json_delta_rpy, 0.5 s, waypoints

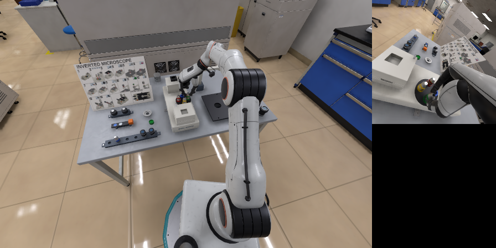R 702 210 838, 0 0 -100, -8 100 0, 9, tips 20 44 176, 23 85 178, 10 64 99, -14 59 88, -31 57 79. Base. Camera 16 163 1434, 59 5 -80, 9 -100 0

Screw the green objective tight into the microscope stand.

{"arm": {"position": {"x": -0.6, "y": 0.0, "z": 0.5}, "grip": 0.03, "thumb": {"thumb_x": -16.2, "thumb_y": 5.2, "thumb_z": 0.1}, "index": {"index_x": 17.0, "index_y": -3.6, "index_z": 0.0}, "middle": {"middle_x": 0.0, "middle_y": -0.1, "middle_z": 0.0}, "ring": {"ring_x": -0.1, "ring_y": 0.1, "ring_z": -0.6}, "little": {"little_x": 0.4, "little_y": 0.0, "little_z": 0.0}}}
